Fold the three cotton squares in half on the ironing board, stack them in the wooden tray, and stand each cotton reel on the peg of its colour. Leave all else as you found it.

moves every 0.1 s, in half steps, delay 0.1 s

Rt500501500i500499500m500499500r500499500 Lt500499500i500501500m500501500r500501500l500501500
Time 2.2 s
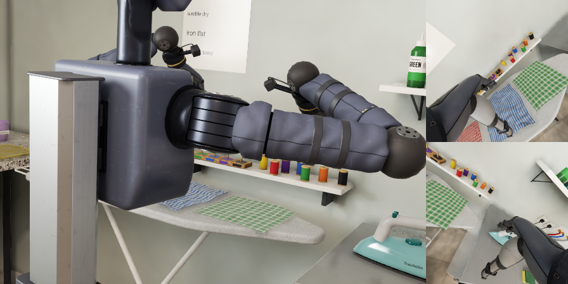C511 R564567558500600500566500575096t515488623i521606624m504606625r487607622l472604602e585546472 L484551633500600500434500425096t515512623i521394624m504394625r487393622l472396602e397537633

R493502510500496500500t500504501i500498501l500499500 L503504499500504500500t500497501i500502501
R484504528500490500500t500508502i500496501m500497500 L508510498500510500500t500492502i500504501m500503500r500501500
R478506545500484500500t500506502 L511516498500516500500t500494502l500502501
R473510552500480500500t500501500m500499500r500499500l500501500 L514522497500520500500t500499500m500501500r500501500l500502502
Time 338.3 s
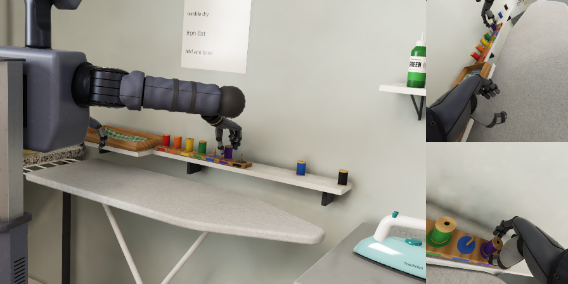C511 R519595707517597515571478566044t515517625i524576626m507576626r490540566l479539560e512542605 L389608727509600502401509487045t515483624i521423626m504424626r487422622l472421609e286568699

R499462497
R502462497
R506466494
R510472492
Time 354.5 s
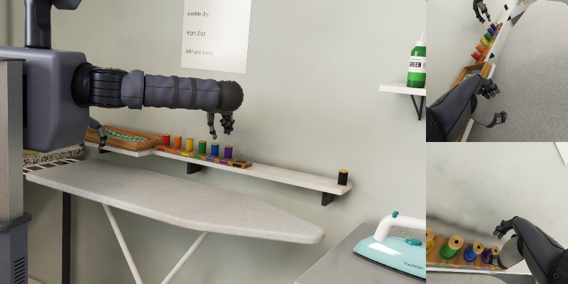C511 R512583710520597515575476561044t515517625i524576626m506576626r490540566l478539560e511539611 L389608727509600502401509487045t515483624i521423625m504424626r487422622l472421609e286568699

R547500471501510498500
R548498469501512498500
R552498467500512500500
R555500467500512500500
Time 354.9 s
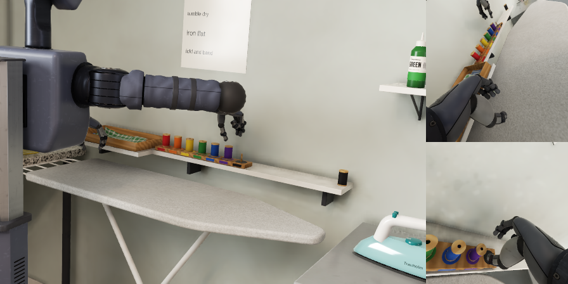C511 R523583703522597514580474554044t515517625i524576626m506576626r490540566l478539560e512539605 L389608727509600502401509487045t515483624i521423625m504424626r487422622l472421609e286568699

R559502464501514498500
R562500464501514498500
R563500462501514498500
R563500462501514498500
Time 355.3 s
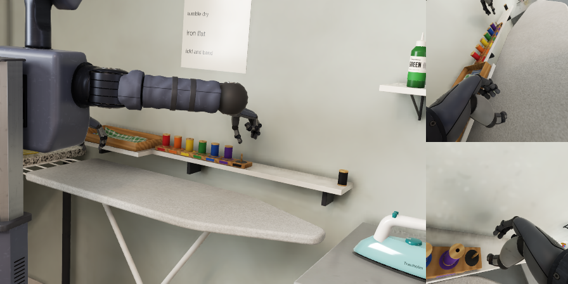C511 R536583695524596512585474546044t515517625i524576626m506576626r490540566l478539560e513539598 L389608727509600502401509487045t515483624i521423625m504424626r487422622l472421609e286568699

R566500462501512498500
R566498462501512498500
R567498463501512498500e501492479
R567500463500512500500
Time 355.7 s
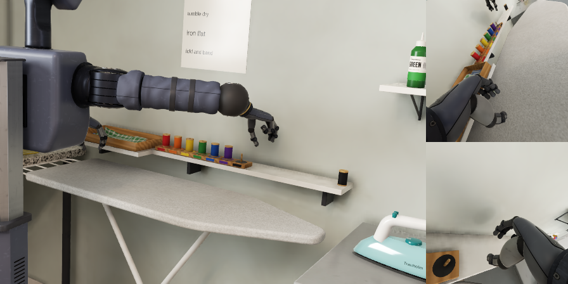C511 R550583687526596510589472537044t515517625i524576626m506576626r490540566l478539560e513539592 L389608727509600502401509487045t515483624i521423625m504424626r487422622l472421609e286568699

R566500464501512498500
R567500463501512498500
R567498463501510498500
R564500463501508498500
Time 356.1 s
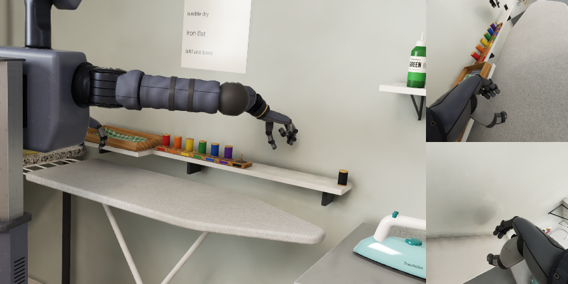C511 R567583678527596508592472529044t515517625i524576626m506576626r490540566l478539560e513539587 L389608727509600502401509487045t515483624i521423625m504424626r487422622l472421609e286568699

R563500465500508500500
R562500467500508500500
R561500468501506498500
R560500470501504498500
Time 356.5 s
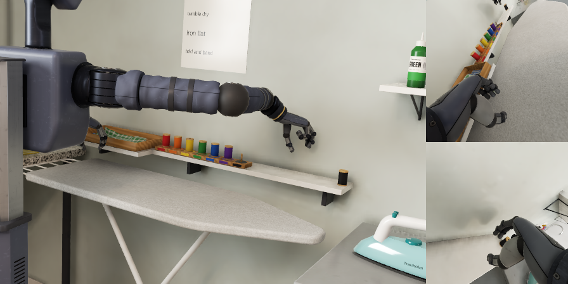C511 R581584670528596507593471523044t515517625i524576626m506576626r490540566l478539560e513539586 L389608727509600502401509487045t515483624i521423626m504424626r487422622l472421609e286568699

R557498470501504498500
R555498471498504499500
R553500473498504499500
R552500474
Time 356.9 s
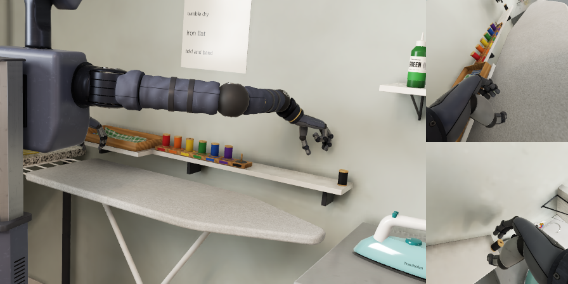C511 R592583664528596506593471521044t515517625i524576626m506576626r490540566l478539560e513539587 L389608727509600502401509487045t515483624i521423625m504424626r487422622l472421609e286568699

R549500477
R546500477
R540504478
R539512480
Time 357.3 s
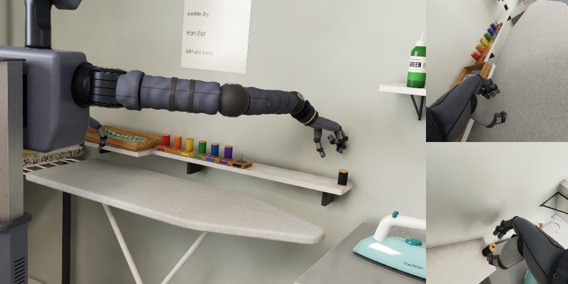C511 R604584658528596506593471521044t515517625i524576626m506576626r490540566l478539560e513540590 L389608727509600502401509487045t515483624i521423625m504424626r487422622l472421609e286568699

R534522484
R530528486
R528528487
R523524491
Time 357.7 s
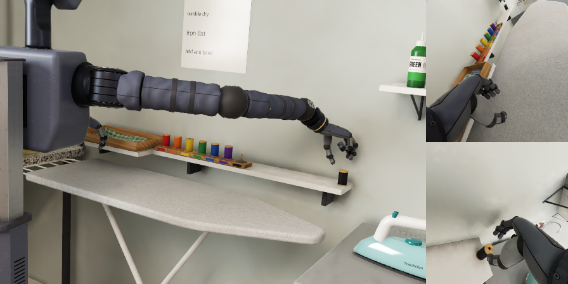C511 R610589655528596506593471521044t515517625i524576626m506576626r490540566l478539560e513541594 L389608727509600502401509487045t515483624i521423625m504424626r487422622l472421609e286568699

R513514494
hold
hold
hold
hold
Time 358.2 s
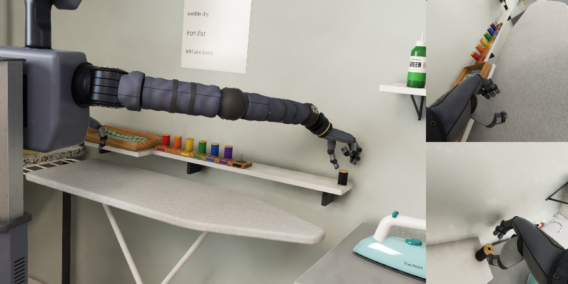C511 R613591655529596506593471521044t515517625i524576626m506576626r490540566l478539560e513543597 L389608727509600502401509487045t515483624i521423625m504424626r487422622l472421609e286568699

R500500500
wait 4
R498512499502502501500
R497524501
R499532502500500500500
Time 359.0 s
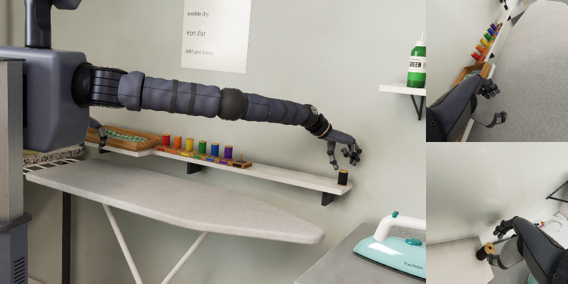C511 R613593654528596506594471520044t515517625i524576626m506576626r490540566l478539560e513543597 L389608727509600502401509488045t515483624i521423625m504424626r487422622l472421609e286568699

R500536500
R500532500
R500526500
R500514500
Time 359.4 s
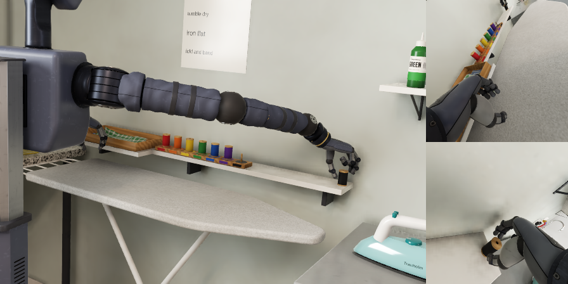C511 R613600655528596506594471520044t515517625i524576626m506576626r490540566l478539560e512546599 L389608727509600502401509487045t515483624i521423625m504424626r487422622l472421609e286568699

hold
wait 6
Rt500506500i500494500m500494500
hold
Rt500506500i500494500m500493500
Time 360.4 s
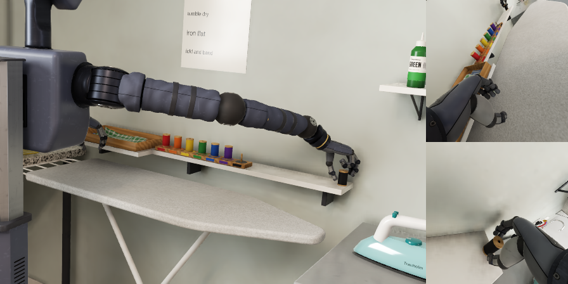C511 R613601655528596506594471520038t515520625i524573626m506573626r490540566l478539560e512547600 L389608727509600502401509487045t515483624i521423625m504424626r487422622l472421609e286568699

Rt500505500i500494500m500493500
Rt500505500i500494500m500493500
Rt500506500i500494500m500493499
Rt500504499i500498499m500497498
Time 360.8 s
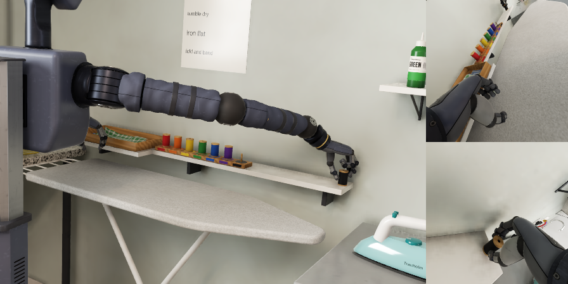C511 R613601655528596506594471520027t515524625i524567626m506566626r490540566l478539560e512547600 L389608727509600502401509487045t515483624i521423625m504424626r487422622l472421609e286568699

Rt501509498i499496499m500496498r500500499l501500499
R500500500t501515496i499494498m499494497r500500497l501500497
Rt501517495i499493498m499493497
Ri499492498m500492497r500500497l501500497
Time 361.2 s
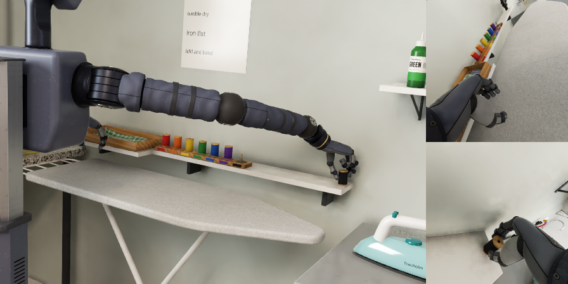C511 R613601655528596506594471520024t515526625i524566625m506565625r490540564l479539558e512547600 L389608727509600502401509487045t515483624i521423625m504424626r487422622l472421609e286568699

Rr500500497
Rl501500498
Rr500500497l500500498
hold
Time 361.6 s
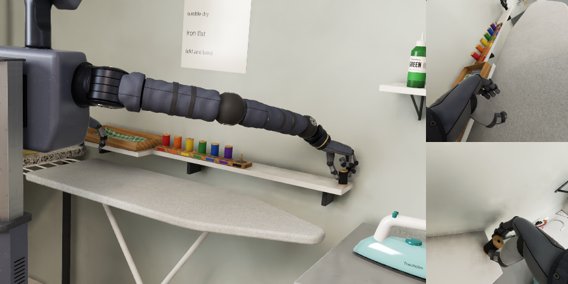C511 R613601655528596506594471520024t515526624i524565625m507564625r490540560l479539554e512547600 L389608727509600502401509487045t515483624i521423625m504424626r487422622l472421609e286568699

R500494500r500501497l500501498
R500482500
R498470499
R498464499m499492498r499501499l500501499
R498460499
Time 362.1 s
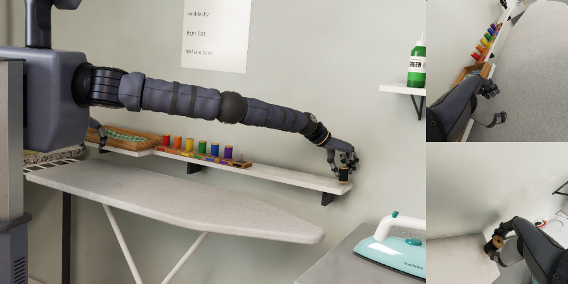C511 R613597655529596506594471520024t515526624i524565625m507564625r490541558l479540552e513545598 L389608727508600502401509487045t515483624i521423625m504424626r487422622l472421609e286568699

R498456499
R497454498r500501499l500501499
R492458497
R483466501500498500500e504480476
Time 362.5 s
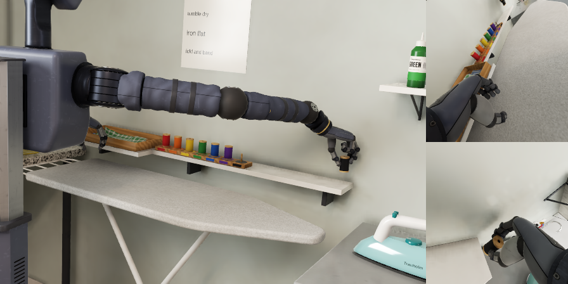C511 R612589654528596506594471520024t515526624i524565625m506564626r490541557l478541552e513542596 L389608727508600502401509487045t515483624i521423625m504424626r487422622l472421609e286568699

R473476509500496500500
R460482517499494502500
R447486527501492503500
R438490533501490503500
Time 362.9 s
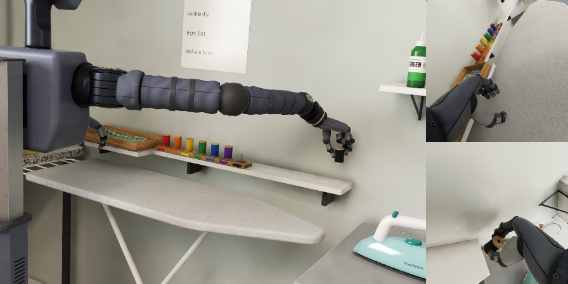C511 R607583656528596507593471523024t515526624i524565625m506564626r490542556l478542551e513539590 L389608727508600502401509487045t515483624i521423625m504424626r487422622l472421609e286568699

R438492533499488502500
R439496532499488502500
R442498531499490502500
R442500531499490502500
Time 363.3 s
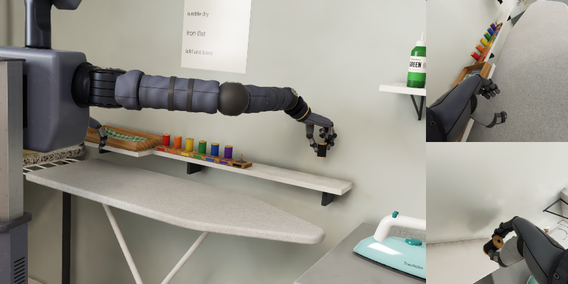C511 R593581664527596509591472530024t515526624i524565625m506564626r490542556l478542551e513538584 L389608727509600502401509488045t515483624i521423625m504424626r487422622l472421609e286568699

R440500530501488503500
R439500532501488503500
R440500530498488503500
R439500532498488503500
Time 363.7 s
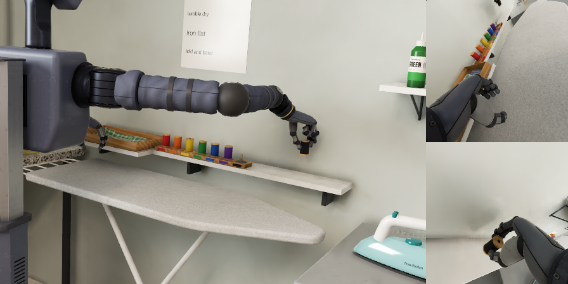C511 R580581671525596511589473538024t515526624i524565625m506564626r490542556l478542551e513538582 L389608727508600502401509488045t515483624i521423625m504424626r487422622l472421609e286568699

R440500533499488502500
R440500533499488502500
R442500531501490503500
R442500531501490503500
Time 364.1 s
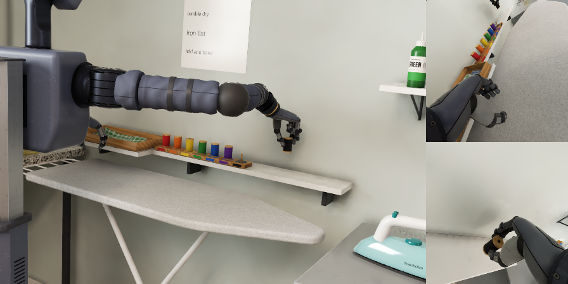C511 R566581678522597512585475546024t515526624i524565625m506564626r490542556l478542551e513538583 L389608727508600502401509488045t515483624i521423625m504424626r487422622l472421609e286568699

R442498531499490502500
R444498531499492502500e503494514
R448500528499492502500e502492516
R451500528499494502500
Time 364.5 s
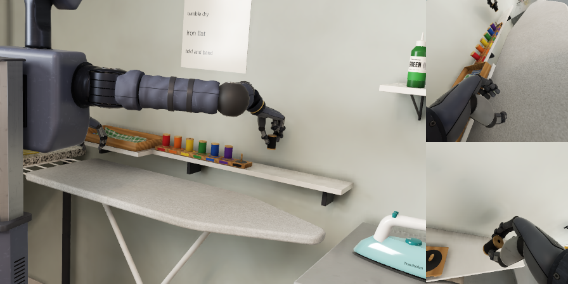C511 R554581685520597513582476552024t515526624i524565625m506564626r490542556l478542551e513538585 L389608727508600502401509487045t515483624i521423625m504424626r487422622l472421609e286568699

R454500527500494500500
R456500527500496500500
R458500525
R461500523500498500500
